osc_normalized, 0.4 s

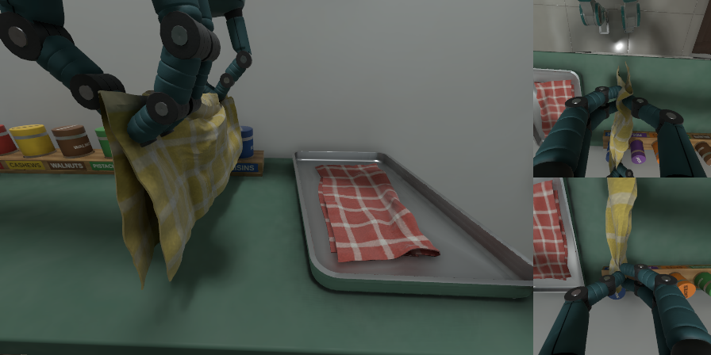R 510 48 159, 0 0 -100, 5 100 0, 0, tips 0 -5 142, 12 5 145, -12 5 144. L 325 63 159, 1 0 -100, 9 100 1, 0, tips 0 8 142, 12 -6 144, -12 -6 145. Base. Head -3 27. Camera 193 -6 182, 89 -5 -45, -5 -100 0

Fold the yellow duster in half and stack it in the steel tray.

[0.000, 0.000, 0.000, 0.000, 0.000, 0.000, 1.00, 0.000, 0.000, 0.000, 0.000, 0.000, 0.000, 0.000, 0.000, 0.000, 0.000, 0.000, 0.000, 0.000, 0.000, 0.000, 1.00, 0.000, 0.000, 0.000, 0.000, 0.000, 0.000, 0.000, 0.000, 0.000, 0.001, 0.004, 0.001, 0.000, 0.000]
